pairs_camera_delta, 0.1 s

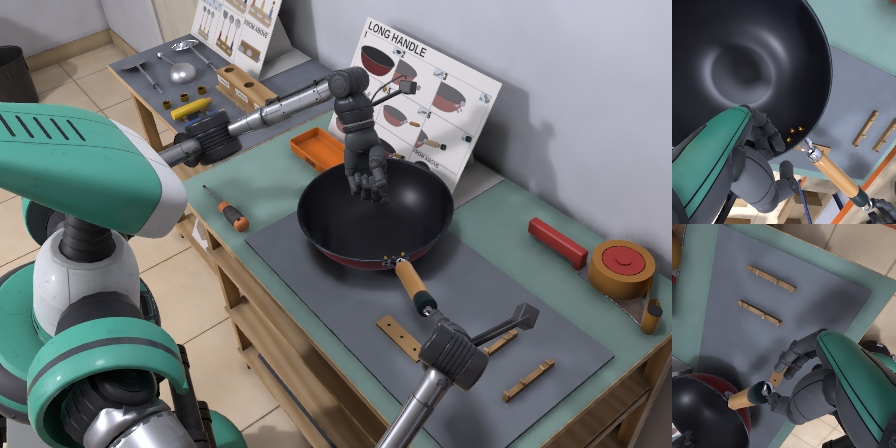R 157 152 964, -19 -39 90, 43 79 43, 24, tips 15 27 124, 23 66 125, 6 66 125, -10 40 66, -22 39 60. L 87 -40 1158, 19 89 -42, -13 -41 -90, 5, tips 18 -32 107, 18 -62 108, 6 -44 74, -10 -41 66, -21 -39 60. Base. Camera 952, -8 -73 -68

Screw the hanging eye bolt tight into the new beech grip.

R: position x=-1 y=-1 z=+0 rotation rx=+5.1 ry=+9.9 rz=-23.5 thumb thumb_x=+0 thumb_y=+0 thumb_z=+0 index index_x=+0 index_y=+1 index_z=-1 middle middle_x=+0 middle_y=+0 middle_z=+0 ring ring_x=+0 ring_y=+0 ring_z=+0 little little_x=+0 little_y=+0 little_z=+0 | L: position x=+0 y=+0 z=+0 grip=-1 thumb thumb_x=+0 thumb_y=+0 thumb_z=+0 index index_x=+0 index_y=+0 index_z=+0 middle middle_x=+0 middle_y=+0 middle_z=+0 ring ring_x=+0 ring_y=+1 ring_z=+0 little little_x=+0 little_y=+0 little_z=+0 | base forward=+0 left=+0 turn_left=+0.0
